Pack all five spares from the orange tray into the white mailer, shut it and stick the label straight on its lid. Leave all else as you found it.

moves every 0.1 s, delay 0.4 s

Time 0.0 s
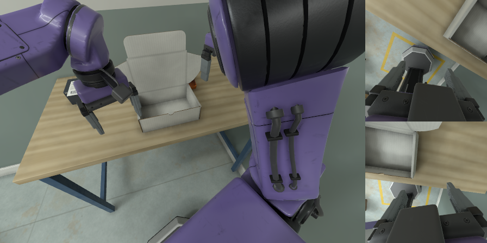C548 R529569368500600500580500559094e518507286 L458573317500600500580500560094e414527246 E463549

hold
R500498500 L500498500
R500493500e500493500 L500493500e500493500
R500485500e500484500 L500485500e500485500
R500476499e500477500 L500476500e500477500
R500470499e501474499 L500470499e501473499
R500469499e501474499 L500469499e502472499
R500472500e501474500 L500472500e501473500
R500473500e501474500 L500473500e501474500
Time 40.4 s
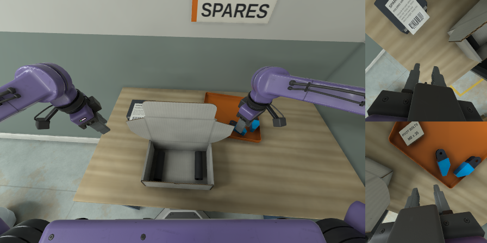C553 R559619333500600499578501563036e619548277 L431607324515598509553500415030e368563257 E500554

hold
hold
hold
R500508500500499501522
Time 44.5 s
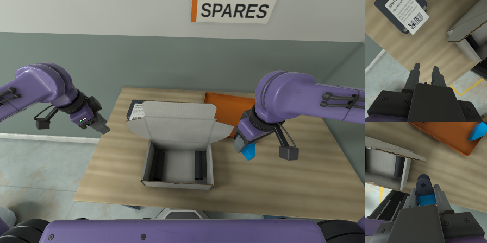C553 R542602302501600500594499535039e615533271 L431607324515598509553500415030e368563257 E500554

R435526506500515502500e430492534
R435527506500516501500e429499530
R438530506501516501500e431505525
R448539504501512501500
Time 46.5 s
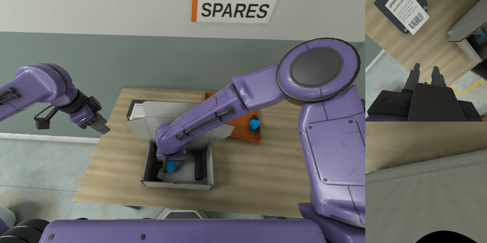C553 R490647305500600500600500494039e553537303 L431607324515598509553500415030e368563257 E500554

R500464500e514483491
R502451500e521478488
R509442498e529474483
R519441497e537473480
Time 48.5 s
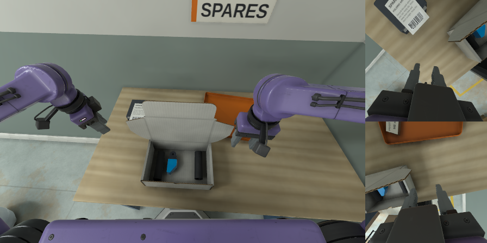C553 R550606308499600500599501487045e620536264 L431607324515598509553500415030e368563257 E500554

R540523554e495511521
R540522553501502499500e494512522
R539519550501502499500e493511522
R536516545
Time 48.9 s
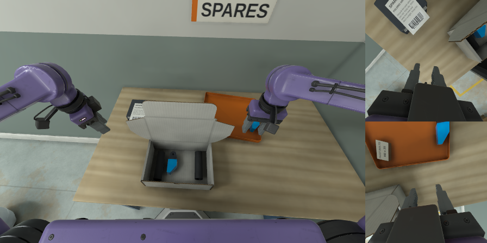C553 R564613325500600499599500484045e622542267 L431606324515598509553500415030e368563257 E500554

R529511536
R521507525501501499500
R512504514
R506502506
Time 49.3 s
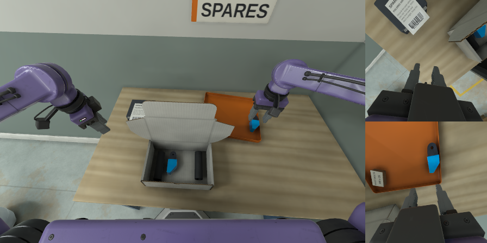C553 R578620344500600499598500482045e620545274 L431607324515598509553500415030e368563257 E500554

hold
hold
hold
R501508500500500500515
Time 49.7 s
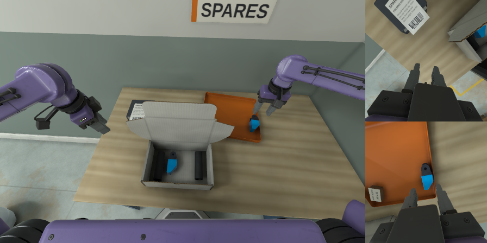C553 R586623354500600500598500480045e617547279 L431607324515598509553500415030e368563257 E500554

R502517500
R502527500500500501500
R502533500
R501535500e501515506
R501533500501500500500
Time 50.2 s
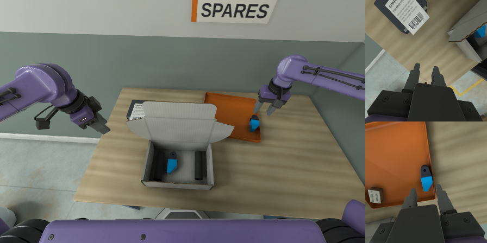C553 R587624354501600500598499480053e617547279 L431607324515598509553500415030e368563257 E500554

R500528500
R500522500
R500514500
hold
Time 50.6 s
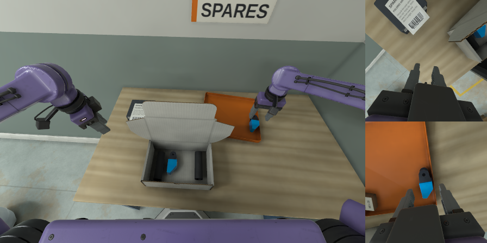C553 R587634354500600500598500480060e617551281 L431607324515598509553500415030e368563257 E500554

hold
hold
R500499500500500500460
R500499500500500500460
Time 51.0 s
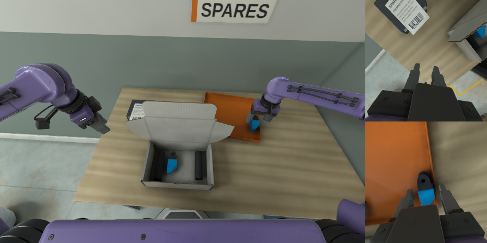C553 R587643354500600500598500480060e617554283 L431607324515598509553500415030e368563257 E500554

R500499500500500500460
R500500500500500500490
R500498500500500500490
R500490500500500500490
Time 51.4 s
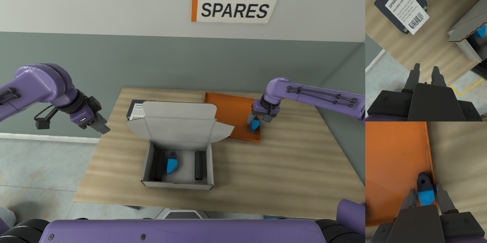C553 R587643354500600500598500480036e617554283 L431607324515598509553500415030e368563257 E500554

R499479500
R498464498
R495452495e504485487
R484451485500499500500e506484483
R472458473e506485482
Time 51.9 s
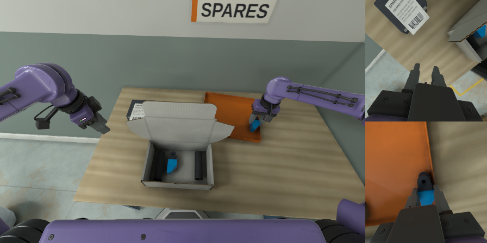C553 R587641354500600500598500480035e617553282 L431607324515598509553500415030e368563257 E500554

R461470461499498500500e506486482
R457478454499498500500
R457481449499497500500
R461480447499497500500
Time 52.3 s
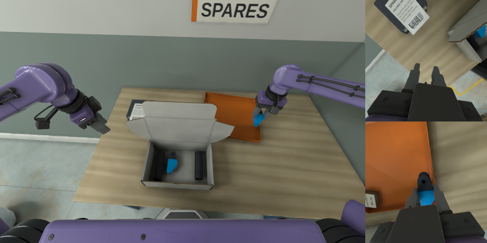C553 R585628353500600501598500480035e618549279 L431607324515598509553500415030e368563257 E500554

R464477445e506491479
R467474444499498501500e506493479
R468472444499498501500
R467473445499497500500
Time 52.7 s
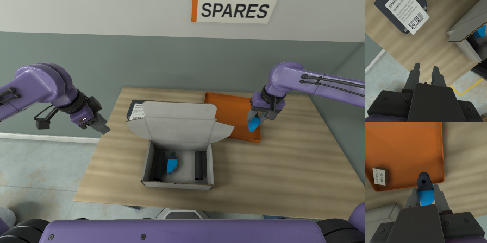C553 R571619338500600501599500483035e620544272 L431607324515598509553500415030e368563257 E500554

R460479449499497500500
R453486456499497500500e479472506
R444498468499497500500e467467522
R439510480e455467536
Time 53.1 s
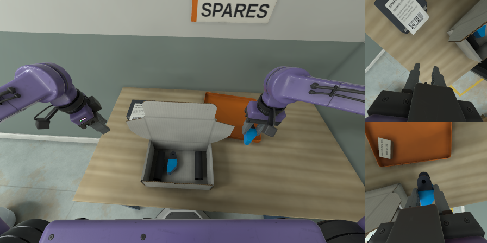C553 R558609317500600501599501486035e622539263 L431607324515598509553500415030e368563257 E500554

R436520492499497501500e444472546
R436526500e439481549
R436529505499497502500e436491549
R437532506e435499545
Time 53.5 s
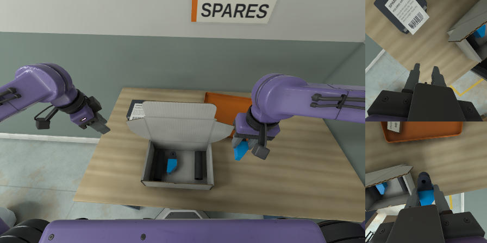C553 R544604304501600501599500489035e616531265 L431607324515598509553500415030e368563257 E500554

R443538505500498502500e437507541
R451545504501498501500e442514537
R468550503e455519531
R483551501
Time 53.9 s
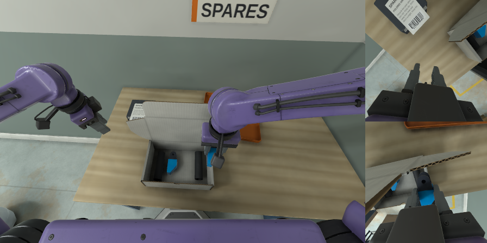C553 R522612303501600500600499492035e595522282 L431607324515598509553500415030e368563257 E500554

R495543500
R499534499
R500525500
R499520499e494512508
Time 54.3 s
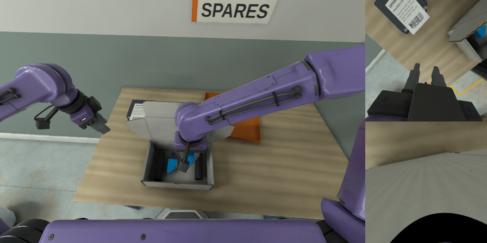C553 R505629305501600500600499494035e572528297 L431607324515598509553500415030e368563257 E500554

R500512500e498509506
R500506500e500505503
Re500501501
hold
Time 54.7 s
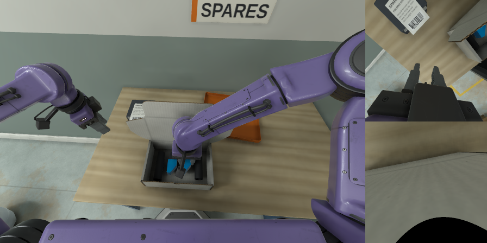C553 R504640304500600500600500494035e568531300 L431607324515598509553500415030e368563257 E500554

hold
R500500500500500500510
R500500500500500500507
hold
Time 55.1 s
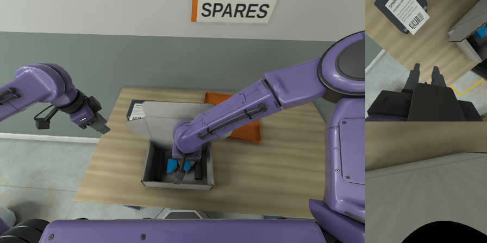C553 R504643305500600500600500494035e567533302 L431607324515598509553500415030e368563257 E500554

hold
R500495499
R500487499
R501474500
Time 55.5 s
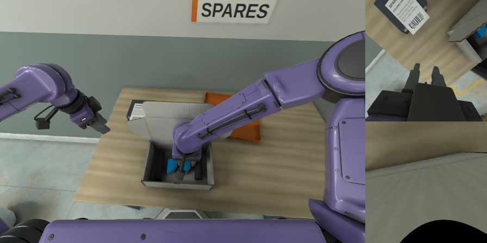C553 R504643305500600500600500494042e567533302 L431607324515598509553500415030e368563257 E500554

R501460500
R506450500e526480480
R516446498499501500500e536480476
R529449497499503500500e546483471
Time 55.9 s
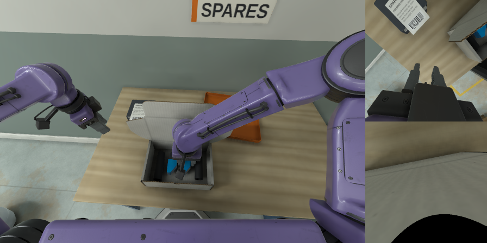C553 R504640304500600501600500494042e568532301 L431607324515598509553500415030e368563257 E500554

R543457497499505500500e554487466
R553465496500507500500e559494461
R558469495500508500500e561500456
R559471495499507499500e559507454
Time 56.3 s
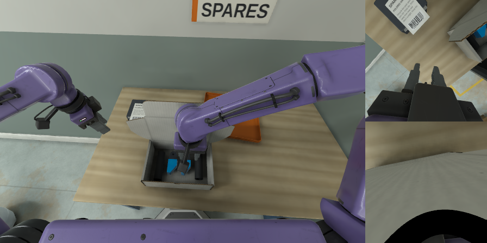C553 R508621304500600500600500493042e580524292 L431607324515598509553500415030e368563257 E500554

R559472495499507499500e557514452
R559475499499508499500e555526456
R559478505499509499500e552538462
R555489518499509499500e541544477
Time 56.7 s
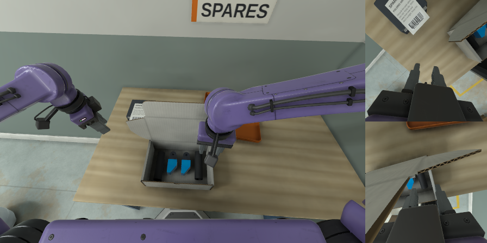C553 R527609303499600501599501484042e601523277 L431607324515598509553500415030e368563257 E500554

R546503533499509499500e525537494
R534517546500509499500e508522510
R521527553500509498500e494507523
R512532556500509498500e484497531
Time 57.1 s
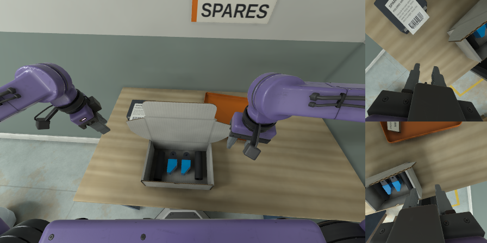C553 R547601304498600500597502475042e620535263 L431607324515598509553500415030e368563257 E500554

R506534557500508499500e479496536
R499534557501508499500e475499540
R491533556501508500500
R479530552501508500500
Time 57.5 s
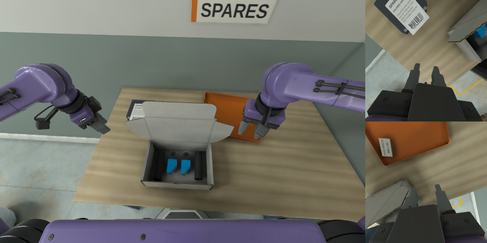C553 R556607319499600500594501466042e622540265 L431607324515598509553500415030e368563257 E500554

R466526547501508500500
R457521540501507500500e455505543
R455517533501506500500e456507537
R460513526501505500500e463508528
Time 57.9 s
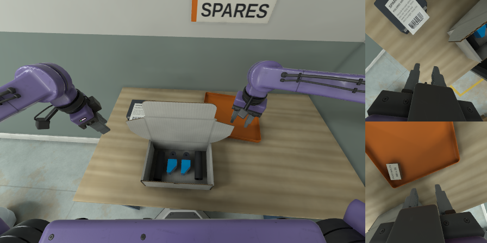C553 R555618338500600499590500457042e613539279 L431607324515598509553500415030e368563257 E500554

R470510519501504500500
R480506512
hold
R496501502501501501500
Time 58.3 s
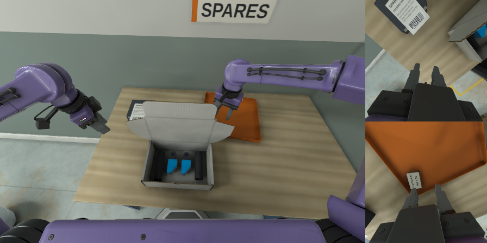C553 R541625352500600499586499450042e598541294 L431607324515598509553500415030e368563257 E500554

hold
hold
hold
R501508500500500499510
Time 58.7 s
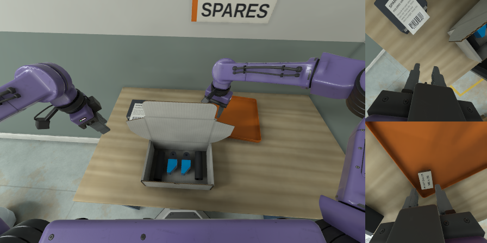C553 R535627356500600499585500447042e590542300 L431607324515598509553500415030e368563257 E500554

R501517499
R501528499500501499500
R500534499e497515508
R500536500e497517508
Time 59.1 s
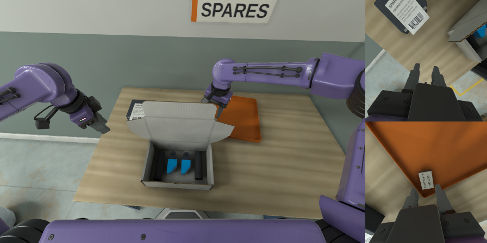C553 R534627356499600500585501447042e590542300 L431607324515598509553500415030e368563257 E500554

R500534500e498517507
R500528500e497514506
R500522500
R500513500
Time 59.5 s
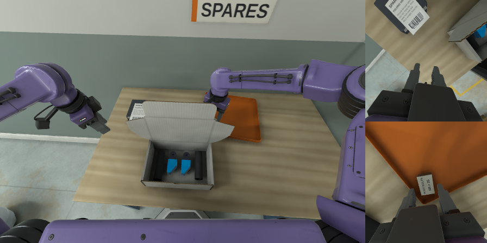C553 R535638356500600500584499446052e588547303 L431607324515598509553500415030e368563257 E500554

R500506500
hold
hold
R500500500500500500497
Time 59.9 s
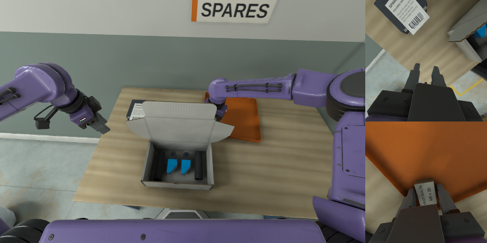C553 R535646356500600500584500446052e587550304 L431607324515598509553500415030e368563257 E500554

hold
hold
R500500499500500500497
hold
R500499500500500500497
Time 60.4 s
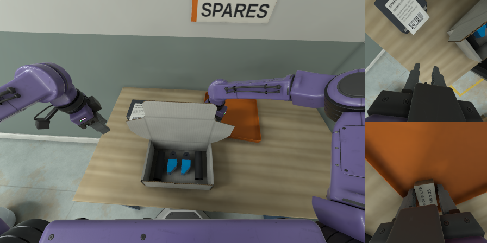C553 R535647356500600500584500446049e587551305 L431607324515598509553500415030e368563257 E500554

hold
R500500500500500500497
R500500500
R500500500500500500497
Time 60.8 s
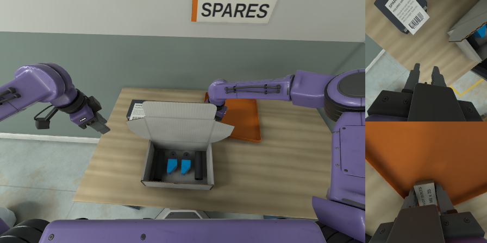C553 R535647356500600500584500446043e587551305 L431607324515598509553500415030e368563257 E500554

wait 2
R500498500
R500491500
R500480500
R500465499e507485492
R501452498
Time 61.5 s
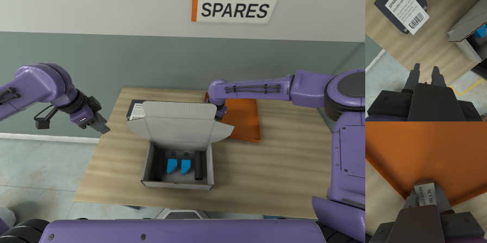C553 R535647356500600500584500446039e587551305 L431607324515598509553500415030e368563257 E500554

R508446492500499500500
R517446484500498500500
R530458472500496500500e537479468
R539471462500494500500e546488462
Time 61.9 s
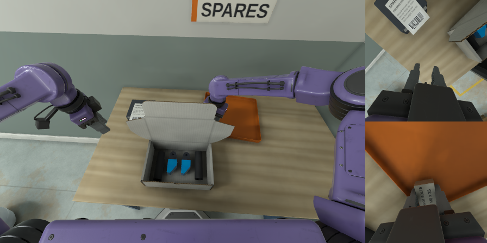C553 R534639355500600500584500446039e589546302 L431607324515598509553500415030e368563257 E500554

R544480455499493500500e551496457
R542483451499492500500e548500453
R533480447499492500500e544502451
R523477443499492500500e538504451
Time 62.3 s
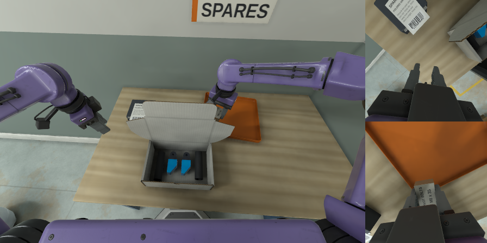C553 R542622349500600501586500449039e600538292 L431607324515598509553500415030e368563257 E500554

R511472441499492500500e530504454
R502470441499492499500e523503459
R489471443499492499500e512498470
R477476447499492499500
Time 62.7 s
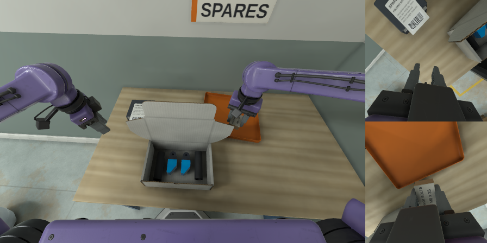C553 R554616335500600501590501456039e613538279 L431607324515598509553500415030e368563257 E500554

R462487457499491499500
R449499470499490500500
R441511484498490500500e457468538
R437520495499491500500e448474549
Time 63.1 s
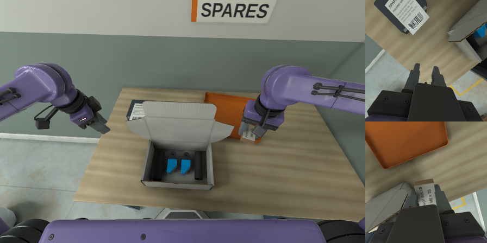C553 R555606315500600501594501465039e622539264 L431607324515598509553500415030e368563257 E500554

R437524501499492501500e443482552
R436526503499492501500e439489550
R436526503500492502500e437495545
R436527503500493502500e436502541
